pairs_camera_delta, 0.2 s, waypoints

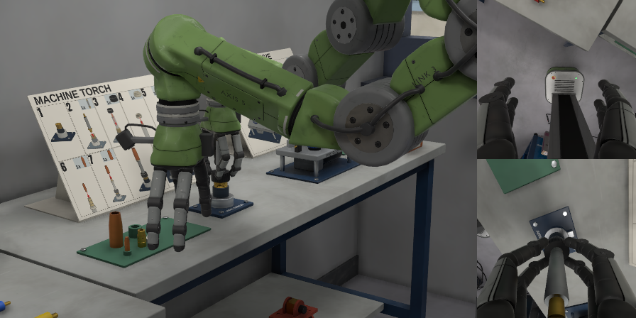R -40 25 1800, 1 97 25, -58 -20 79, 24, tips 19 -19 146, 18 21 147, -18 19 147, -18 -19 147. L -83 93 1148, 1 97 25, 21 -24 95, 126, tips 18 74 147, 18 -74 147, -18 -74 147, -18 74 147. Base. Camera 1363, -1 -97 -25

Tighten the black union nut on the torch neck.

R: position x=-1 y=+0 z=+0 rotation rx=-0.5 ry=-42.3 rz=-10.9 grip=+11 thumb thumb_x=-1 thumb_y=-8 thumb_z=+0 index index_x=+0 index_y=+6 index_z=-1 middle middle_x=+0 middle_y=+7 middle_z=-1 ring ring_x=+0 ring_y=-8 ring_z=-1 | L: position x=+0 y=+0 z=-1 rotation rx=+0.1 ry=+0.0 rz=+0.0 | base forward=+0 left=+1 turn_left=+0.0
